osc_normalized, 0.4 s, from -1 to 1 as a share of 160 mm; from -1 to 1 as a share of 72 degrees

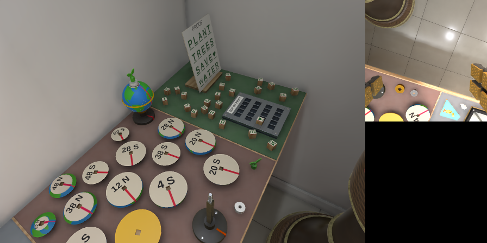R 381 371 283, 0 0 -100, 0 100 0, 132. Base. Camera 530 328 602, 21 -66 -72, -97 -22 -8

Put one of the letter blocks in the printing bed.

[0.000, -0.003, 0.001, 0.000, 0.000, 0.000, -1.00, 0.383, -0.046, 0.001]
